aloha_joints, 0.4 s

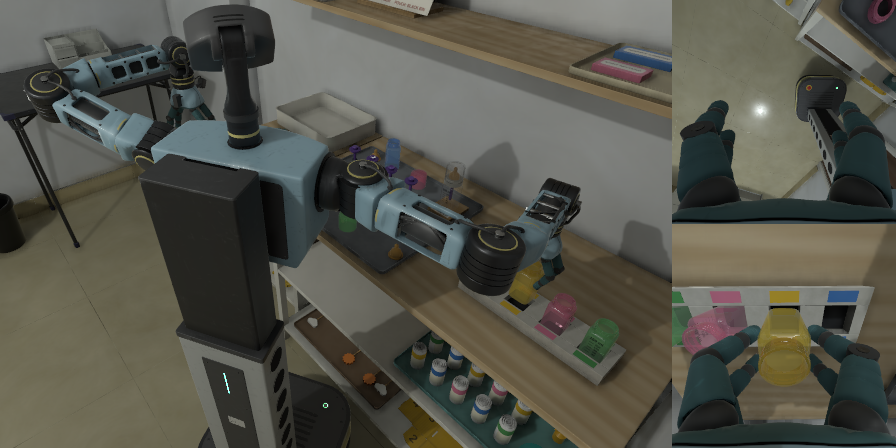R joints 93 119 -99 101 88 -84 -77, 243 -607 128, 0 0 -100, 50 86 0, 46, tips 19 -31 130, 19 32 131, -19 31 131, -19 -31 131. L joints 21 107 -2 128 -66 95 -54, 329 341 289, 0 0 -100, 0 -100 0, 112, tips 19 66 131, 19 -66 131, -19 -66 131, -19 66 131. Torso joints 722. Base. Camera -639 -441 893, 73 27 -62, 34 -94 0
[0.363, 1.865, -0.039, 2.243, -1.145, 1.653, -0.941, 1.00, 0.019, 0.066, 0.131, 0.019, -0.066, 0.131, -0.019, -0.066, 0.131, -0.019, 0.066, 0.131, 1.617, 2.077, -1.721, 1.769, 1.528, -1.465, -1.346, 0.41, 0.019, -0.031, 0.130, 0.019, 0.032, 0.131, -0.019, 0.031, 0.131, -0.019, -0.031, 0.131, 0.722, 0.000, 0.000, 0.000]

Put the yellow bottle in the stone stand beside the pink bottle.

[0.361, 1.865, -0.038, 2.243, -1.145, 1.653, -0.941, 1.00, 0.019, 0.066, 0.131, 0.019, -0.066, 0.131, -0.019, -0.066, 0.131, -0.019, 0.066, 0.131, 1.611, 2.068, -1.752, 1.762, 1.524, -1.429, -1.343, 0.28, 0.019, -0.015, 0.127, 0.019, 0.006, 0.124, -0.019, 0.006, 0.124, -0.019, -0.007, 0.124, 0.722, 0.000, 0.000, 0.000]
